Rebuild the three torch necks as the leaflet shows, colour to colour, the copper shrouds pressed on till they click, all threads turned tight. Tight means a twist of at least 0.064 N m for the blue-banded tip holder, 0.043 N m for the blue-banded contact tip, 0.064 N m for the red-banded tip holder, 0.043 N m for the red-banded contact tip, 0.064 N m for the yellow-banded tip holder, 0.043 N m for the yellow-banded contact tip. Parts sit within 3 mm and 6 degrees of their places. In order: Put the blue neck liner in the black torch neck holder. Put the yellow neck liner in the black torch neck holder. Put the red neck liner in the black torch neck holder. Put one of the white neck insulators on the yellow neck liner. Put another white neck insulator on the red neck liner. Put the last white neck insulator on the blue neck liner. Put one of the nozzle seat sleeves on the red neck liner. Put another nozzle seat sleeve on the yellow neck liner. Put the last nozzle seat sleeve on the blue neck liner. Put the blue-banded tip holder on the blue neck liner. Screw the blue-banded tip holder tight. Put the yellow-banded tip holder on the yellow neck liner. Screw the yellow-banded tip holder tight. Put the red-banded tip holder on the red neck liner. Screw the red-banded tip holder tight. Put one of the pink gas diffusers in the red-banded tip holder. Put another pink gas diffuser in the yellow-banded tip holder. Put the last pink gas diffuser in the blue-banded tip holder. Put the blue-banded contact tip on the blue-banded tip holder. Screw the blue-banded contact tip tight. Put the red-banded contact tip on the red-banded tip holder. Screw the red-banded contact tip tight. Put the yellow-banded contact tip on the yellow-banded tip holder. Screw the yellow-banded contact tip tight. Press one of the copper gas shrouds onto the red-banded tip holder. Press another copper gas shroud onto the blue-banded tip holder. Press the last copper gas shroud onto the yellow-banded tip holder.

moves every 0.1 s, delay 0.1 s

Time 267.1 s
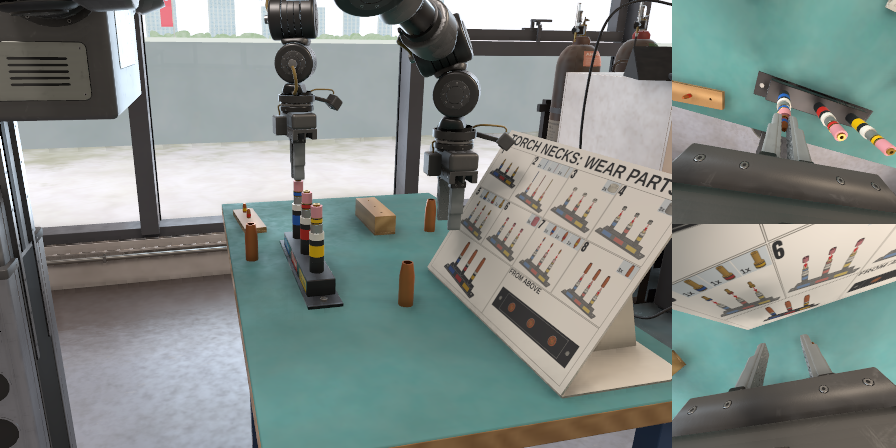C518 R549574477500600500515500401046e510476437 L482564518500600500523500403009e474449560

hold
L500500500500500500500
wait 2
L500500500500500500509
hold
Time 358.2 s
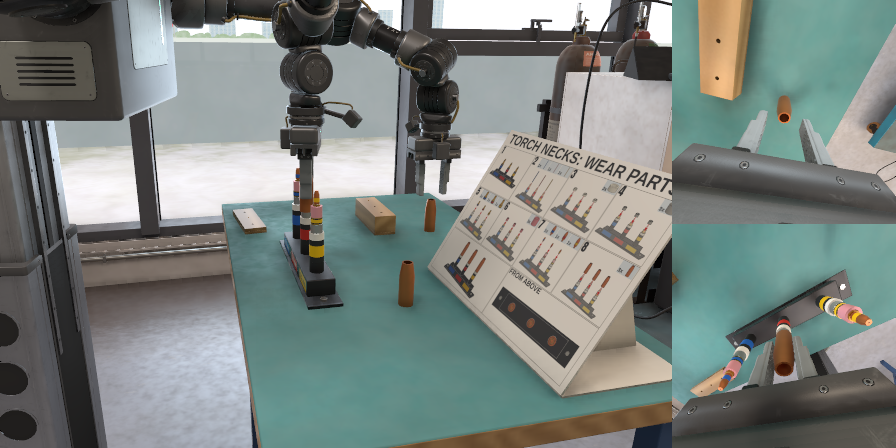C518 R487567496500600500501500400025e503464447 L555582558500600500596500529046e499485565

R500499500
hold
R500502500
R500506500
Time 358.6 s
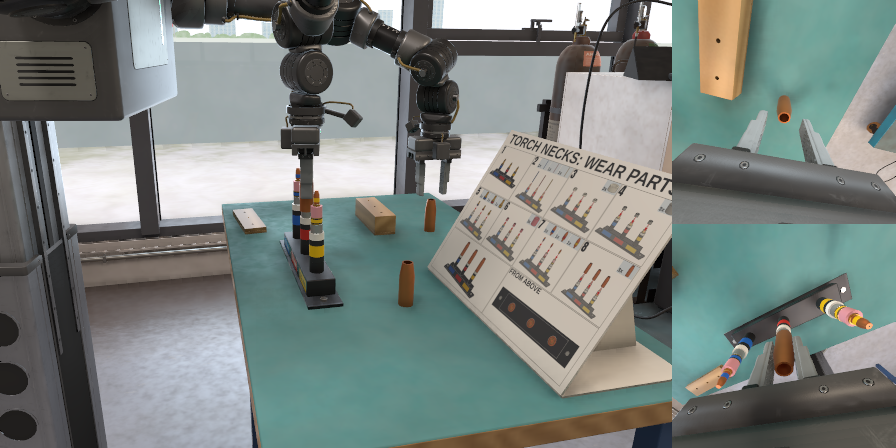C518 R487567496499600500501500400025e503464447 L555582558500600500596500529046e499485565

R500509500
R500510500
R500509500
R500509499
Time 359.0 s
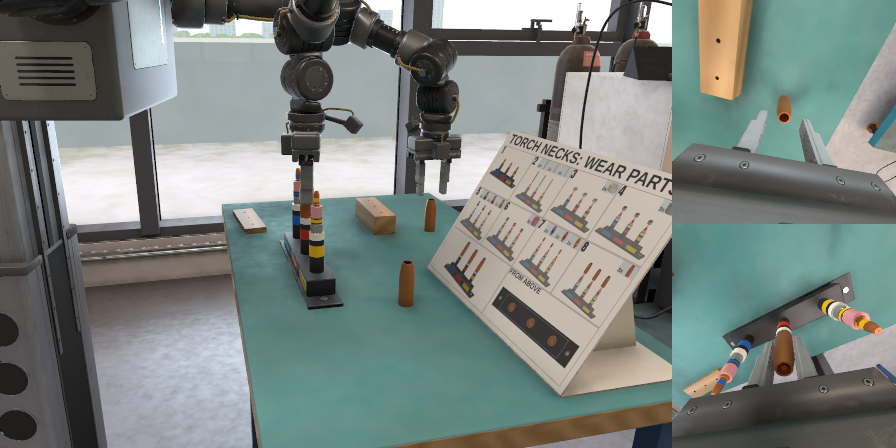C518 R487570496500600500501500400025e504466448 L555582558500600500596500529046e499485565

R500509499
R500510499
R500510499500500500500
L501501500
R500509499
L501502500
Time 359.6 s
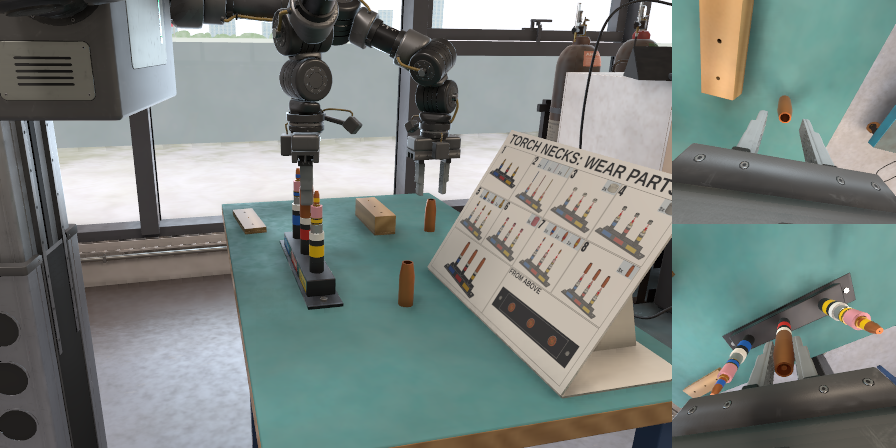C518 R487570496500600500501500400025e504466448 L555582558500600500596500529046e499485565

R500505499 L502508500
R500502499 L502515500
R500500499 L502523499
R500498499 L501526499
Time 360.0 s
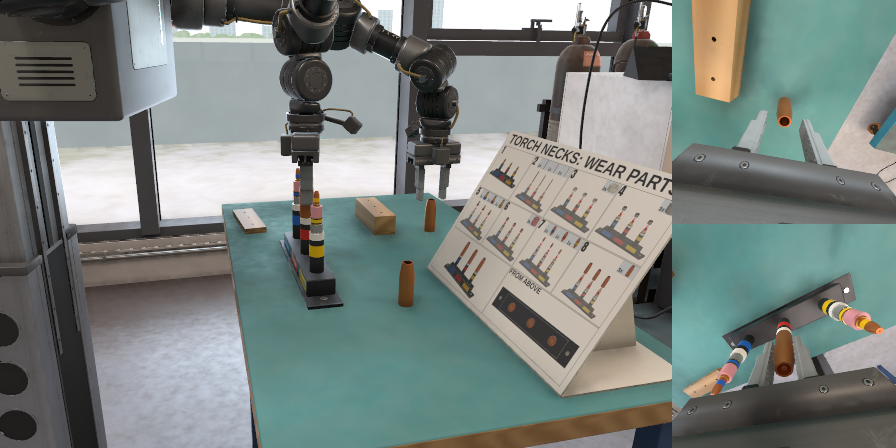C518 R487570496500600500501500400025e504466447 L556587558500600500596500529046e500489563

L500526500
L500521500
L500514500
L500508500
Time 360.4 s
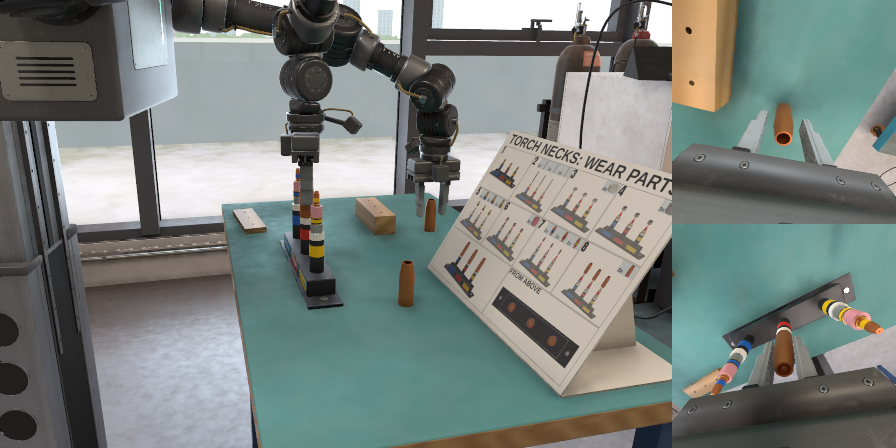C518 R487570496500600500501500400025e504466447 L556596558500600500596500529046e499497559

L500504499
hold
hold
hold
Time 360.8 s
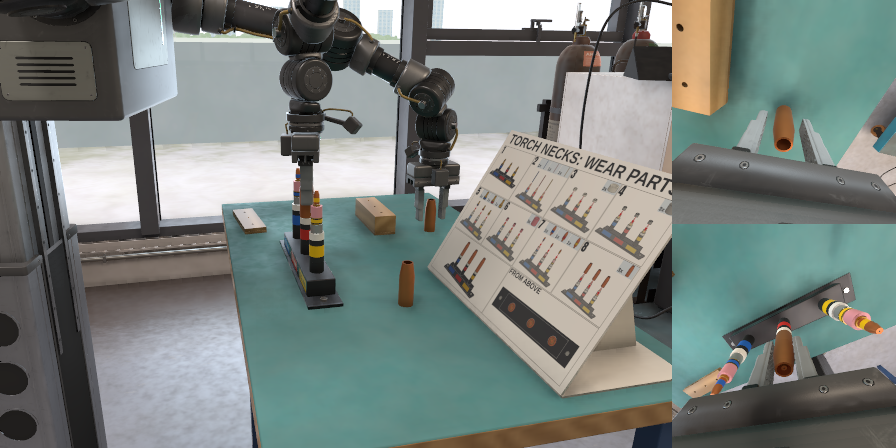C518 R487570496500600500501500400025e504466447 L556597558500600500596500529046e499498558

hold
R500498499500500500521 L500499500500500500468
hold
hold
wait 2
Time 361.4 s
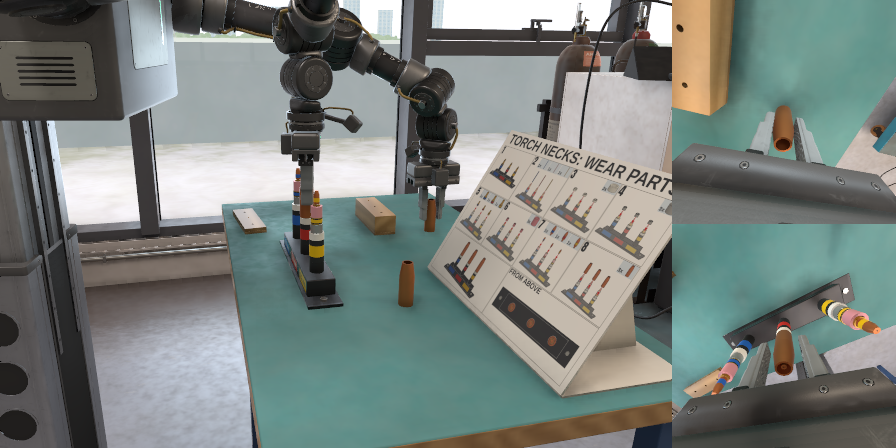C518 R487569496500600500501500400046e504466447 L556597558500600500596500529025e499498558

hold
R499497500 L500497500
R499491500 L500492500
R500481500 L495484497
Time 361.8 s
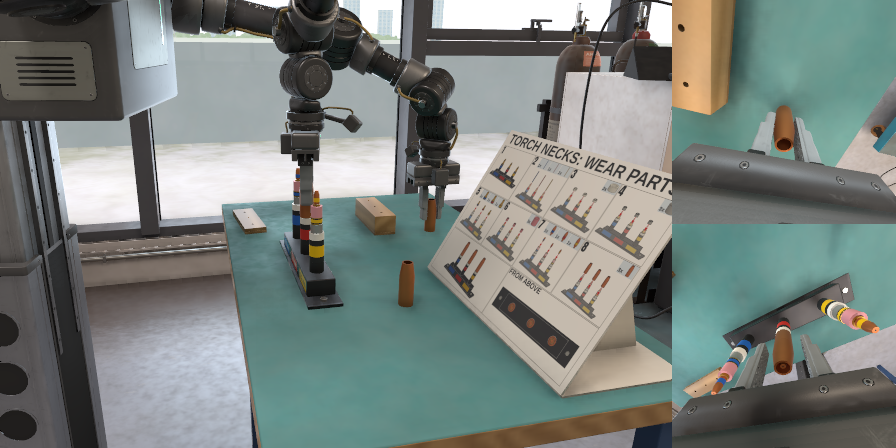C518 R487568496500600500501500400046e504465447 L556596558500600500596500529025e499497559

R500471500 L487475493
R501467499 L476467488
R503470497e497474492 L468462483
R511478490 L462461480
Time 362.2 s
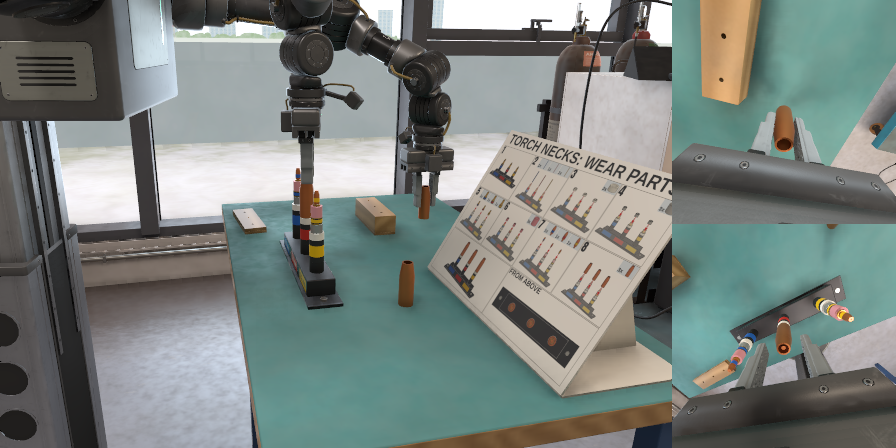C518 R488557496500600500501500400046e503456444 L548584553501600500596499529025e497484572

R524486479 L459461478
R536496469 L458462478
R543505464 L459464477
R545513462 L459464477
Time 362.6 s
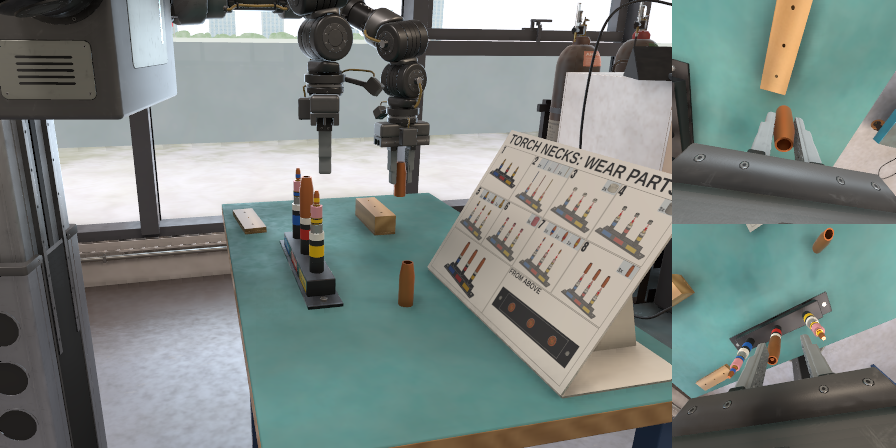C518 R500554486500600500501500400046e506453432 L532569545501600500596499529025e493473583

R544519463 L458465477
R542525465 L457466477e494469503
R540530467 L455468477e495468499
R538534468 L453470476e496471496
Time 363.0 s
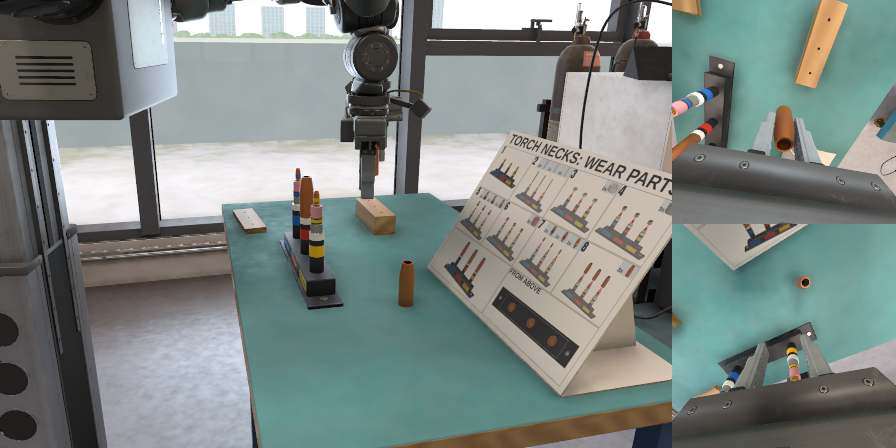C518 R517563472499600500501500400046e510460420 L515556536501600500596499529025e490462585

R535535470 L452474475e498477493
R529534476 L451479474e500472485
R521531483 L450483473e503474479
R512526490 L451488475e505479476
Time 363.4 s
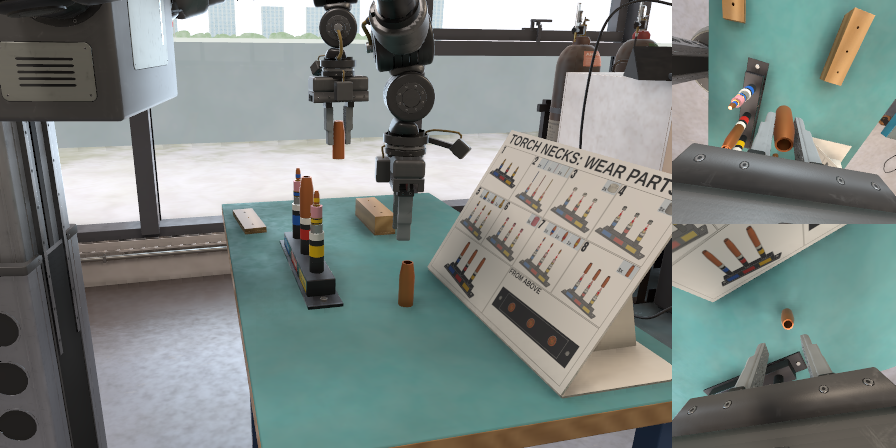C518 R529577462499600500501500400046e511470415 L497547526501600500596499529025e490452580

R505518495 L457493478
R501511499 L466500483
L477507488
L487512492
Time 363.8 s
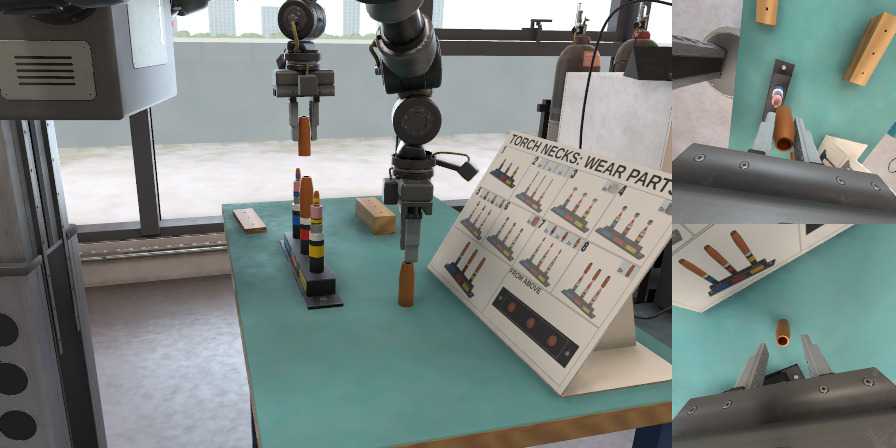C518 R530582461500600500501500400046e512474416 L483546519500600500596500529025e493449572

L495512497
L499509499
hold
L499501500
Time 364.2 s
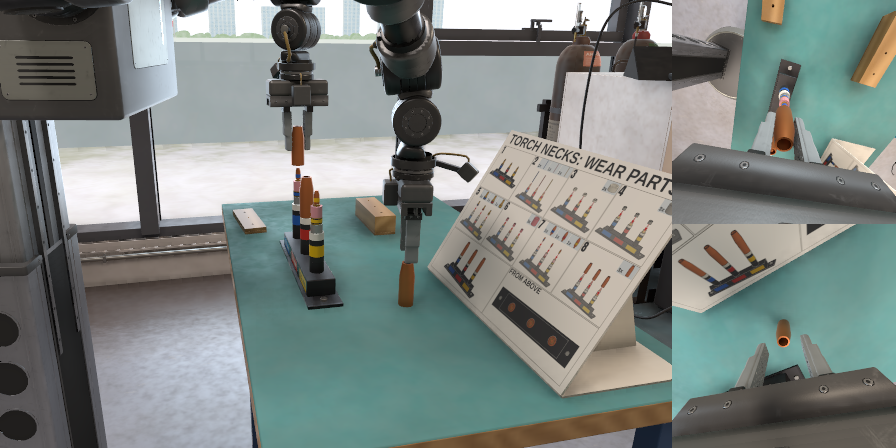C518 R530582461500600500501500400046e512474416 L482550518500600500596500529025e494453570

hold
hold
hold
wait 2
L500506501
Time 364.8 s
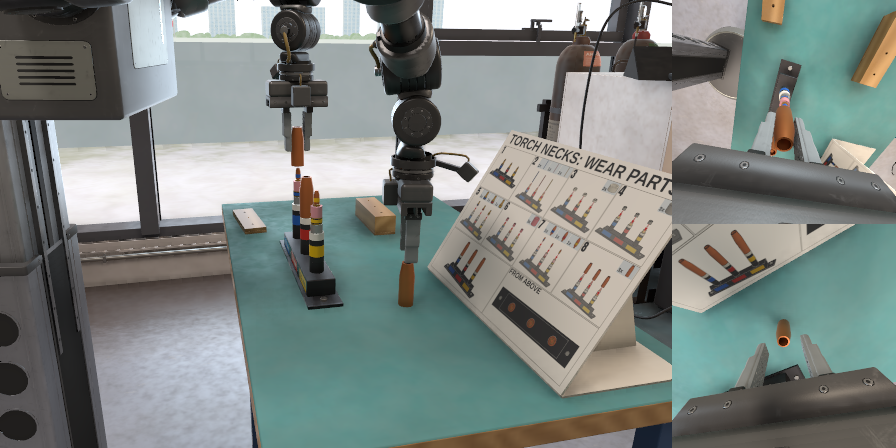C518 R530582461500600500501500400046e512474416 L482550518500600500596500529025e494453570

L501513502
L501521502
L501524501
L500525500
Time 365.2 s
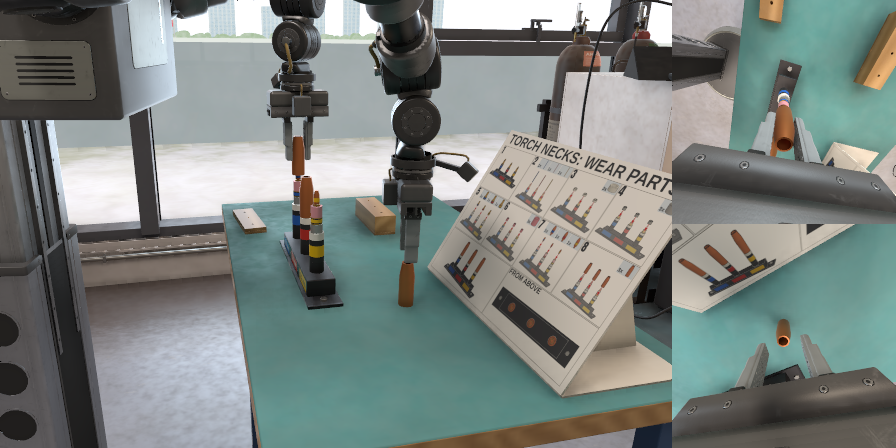C518 R530582461500600500501500400046e512474416 L482557518499600500596500529025e496460570

L500524500e505520497
L499519499
L499514499500498499500
L499513500500492499500
